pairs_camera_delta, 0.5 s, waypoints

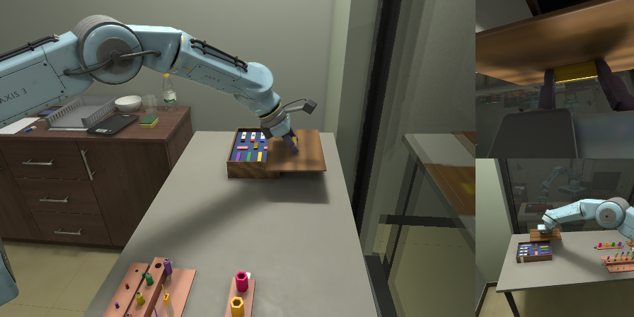R 144 -29 812, 57 74 36, 13 -51 85, 50. Camera 486, -6 -86 -50

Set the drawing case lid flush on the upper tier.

position x=-69 y=-33 z=+62 rotation rx=+0.6 ry=+0.5 rz=-0.9 grip=-8
